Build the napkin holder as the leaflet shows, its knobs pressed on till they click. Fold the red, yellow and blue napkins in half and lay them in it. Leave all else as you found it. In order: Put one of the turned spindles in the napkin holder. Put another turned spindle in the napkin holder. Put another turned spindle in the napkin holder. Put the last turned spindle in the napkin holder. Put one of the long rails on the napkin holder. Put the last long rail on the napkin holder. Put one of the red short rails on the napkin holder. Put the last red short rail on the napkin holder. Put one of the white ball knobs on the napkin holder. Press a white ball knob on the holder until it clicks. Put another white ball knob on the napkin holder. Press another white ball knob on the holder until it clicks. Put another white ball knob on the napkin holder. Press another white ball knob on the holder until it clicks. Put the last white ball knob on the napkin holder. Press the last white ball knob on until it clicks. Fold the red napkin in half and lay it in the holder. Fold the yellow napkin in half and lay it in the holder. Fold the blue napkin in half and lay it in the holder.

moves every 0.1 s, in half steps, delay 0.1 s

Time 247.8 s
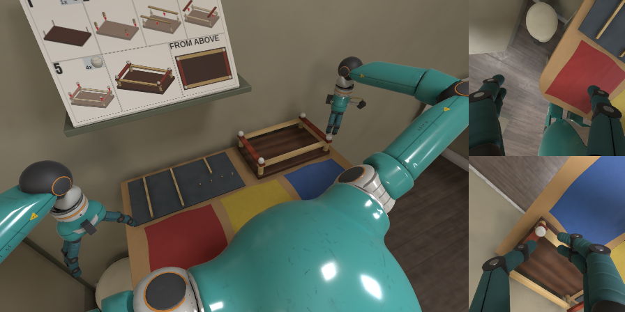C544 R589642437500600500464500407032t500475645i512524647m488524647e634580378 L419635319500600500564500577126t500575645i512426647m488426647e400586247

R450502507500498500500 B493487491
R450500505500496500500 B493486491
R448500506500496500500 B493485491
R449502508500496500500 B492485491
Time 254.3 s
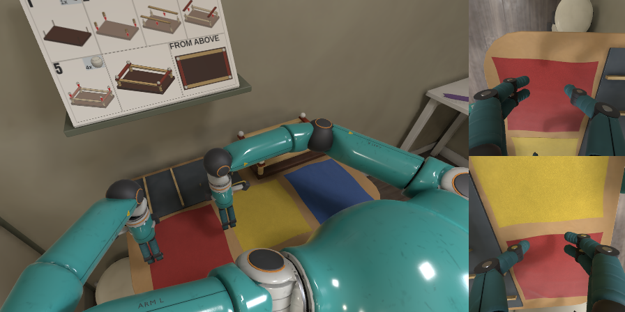C544 R483662351501600500534499406054t500464646i512535647m488535647e551607376 L437663330500600500462500593054t500536645i512465646m488465646e439582258

R463516477501494502500 L498520501
R477520485 L500522500
R488524493501498502500 L500524500
R495528497 L500522500
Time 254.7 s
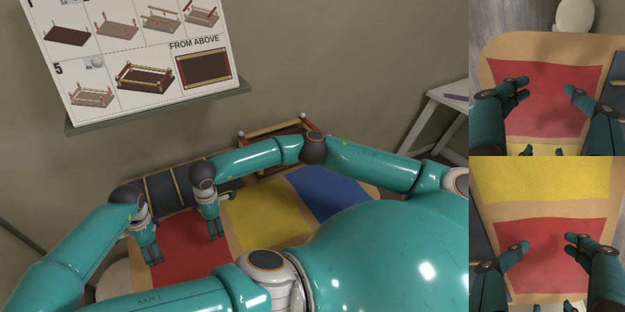C544 R476666346500600500538500407054t500464646i512535647m488535647e547609369 L436668330500600500462500592054t500536645i512465646m488465646e438583260

R499526498 L500518500
R500522500 L500514500
R500514500 L500508500
hold
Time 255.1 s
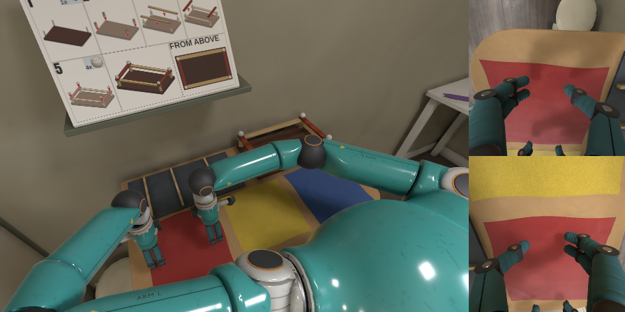C544 R476671346500600500538500408054t500464646i512535647m488535647e547612369 L436671330500600500462500592054t500536645i512465646m488465646e438583261

L500500500
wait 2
R500502500 L500504500
R501506498 L499506498
R501512496 L501510498
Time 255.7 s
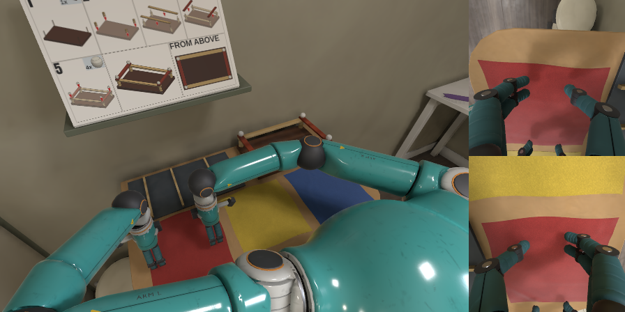C544 R476672346499600500538500408054t500464646i512535647m488535647e547612369 L436672330500600500462500592054t500536645i512465646m488465646e438583261

R501514496 L501514498
R501512498 L501514498
R501510498 L501510498
R501508498 L501508498
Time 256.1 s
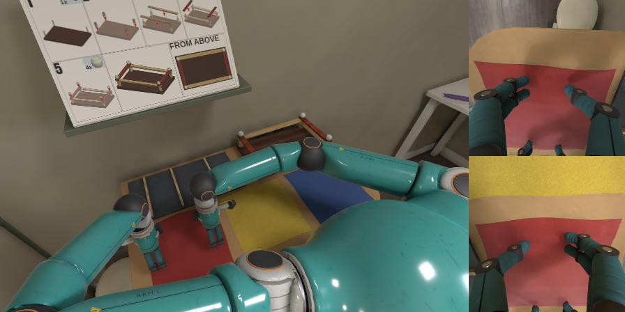C544 R476675345500600500538500408054t500464646i512535647m488535647e547614369 L437675329500600500462500592054t500536645i512465646m488465646e437584261

R501508498 L500508500
R500506500 L500506500
R500506500 L500506500
hold
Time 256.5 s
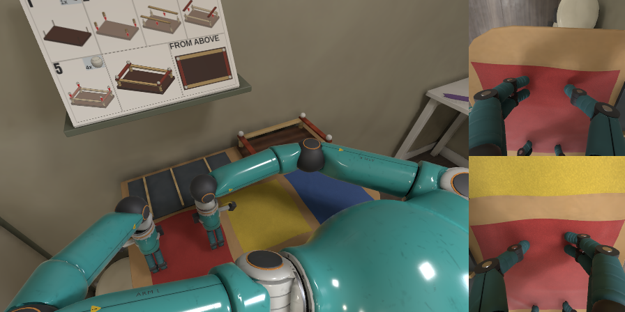C544 R476676345500600500538500408055t500464646i512535647m488536647e547614369 L437676329500600500462500592054t500536645i512465646m488465646e437584262

hold
hold
L500502500
L500504500
L500504500
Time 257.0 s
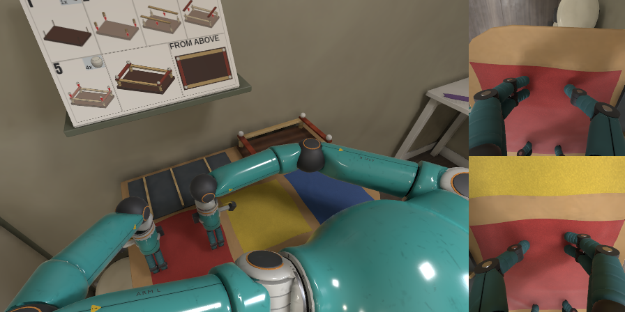C544 R476676345500600499538500408054t500464646i512535646m488535646e547614369 L437677329500600500462500592054t500536645i512465646m488465646e437584262

L500504500
R500504500502500499500i500501500
hold
hold
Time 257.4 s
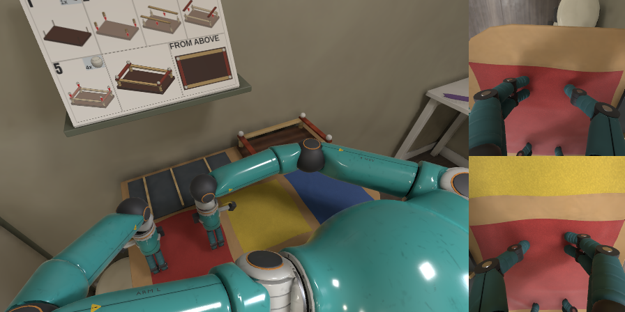C544 R476676345500600500538500408054t500464646i512535646m488535646e547614369 L437677329500600500462500592054t500536645i512465646m488465646e437584262

L500504500
Li500499501m500499501
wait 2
Rt500508500i500492500m500492500 Lt500492500i500508500m500508500
Rt500512500i500488500m500488500 Lt500488500i500512500m500512500
R499504502t500512500i500488500 L498506501t500488500i500512500m500512500
Rt500505500i500488500m500488500 Lt500493500i500512500m500512500
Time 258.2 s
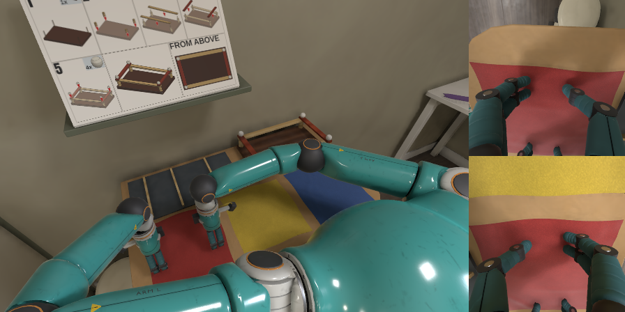C544 R476676344500600499538500408041t500472646i512529647m488530647e547614369 L437677328500600499462501592042t500528645i512470647m488469647e437584262

Rt500505500i500495500m500495500 Lt500495499i500506499m500506499
Ri500495500m500495500 Lt500488496i500512497m500511497
Rt500503499i500497499m500498499 Lt500497500i500501499m500505499
Rt500509497i500491498m500492498 Lt500497499i500505499m500505499
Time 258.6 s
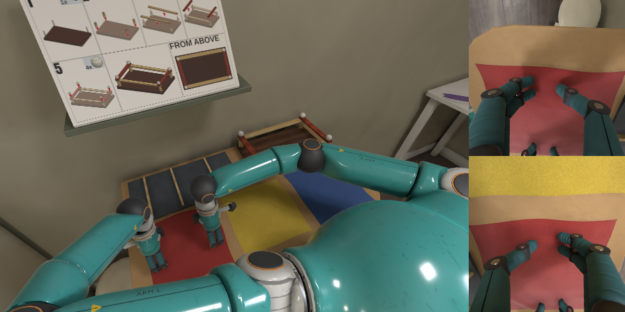C544 R476676345500600499538499408030t500478646i512525647m488525647e547614369 L437677329500600499462501592025t500518644i512476646m488477646e437584263

Rt500502499i500497499m500498499 Lt500492498i500509498m500509498
Rt500508497i500493498m500494498 Lt500483493i500516496m500516495
Rt500496502i500499501m500500501 Lt500484493i500515496m500516495
Rt500501500i500498500m500499500 Lt500510504i500497503m500496503
